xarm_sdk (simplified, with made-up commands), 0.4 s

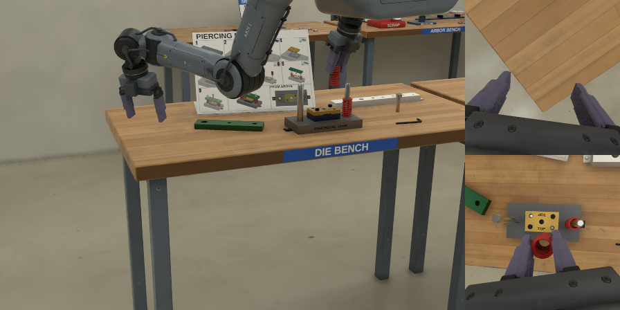R 431 -270 197, 38 -2 -93, -6 -100 -1, 30. L 559 317 116, 11 -22 -97, -88 -48 1, 94. Base. Camera -956 1050 566, 78 -53 -32, -56 -83 -1
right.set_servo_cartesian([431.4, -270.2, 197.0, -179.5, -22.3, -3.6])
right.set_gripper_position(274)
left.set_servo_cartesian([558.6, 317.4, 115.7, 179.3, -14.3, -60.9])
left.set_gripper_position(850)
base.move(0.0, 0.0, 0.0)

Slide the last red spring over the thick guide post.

right.set_servo_cartesian([482.9, -204.9, 232.6, -179.5, -22.5, 10.5])
right.set_gripper_position(0)
left.set_servo_cartesian([558.7, 317.4, 115.8, 179.3, -14.3, -60.9])
base.move(0.0, 0.1, 0.0)
